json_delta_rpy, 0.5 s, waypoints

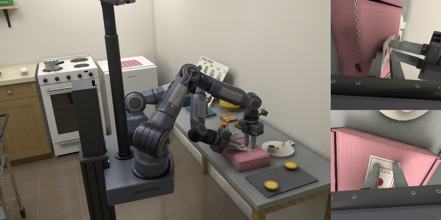R 557 -63 67, 0 -1 -100, 38 -93 1, 25. L 491 -60 75, 88 2 -47, 47 1 88, 15. Base. Camera -111 -1188 786, 21 90 -38, 97 -25 -5

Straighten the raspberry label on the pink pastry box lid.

{"right": {"position": {"x": -0.3, "y": -1.4, "z": -6.5}, "rotation": {"roll": -0.1, "pitch": 0.3, "yaw": -0.3}}, "left": {"position": {"x": -20.6, "y": 0.2, "z": 10.0}, "rotation": {"roll": 0.1, "pitch": 0.1, "yaw": 0.5}}, "base": {"forward": -0.2, "left": 0.3, "turn_left": 0.0}}
